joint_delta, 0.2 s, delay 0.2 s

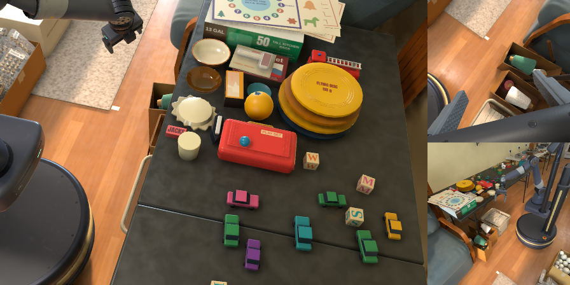R joints -47 30 83 30 55 70, 340 436 805, -13 46 -88, 62 73 29, 98. Torso joints 272. Camera 700 -537 1683, -2 60 -80, 98 18 11

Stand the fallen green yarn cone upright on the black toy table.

R415618411348403524491
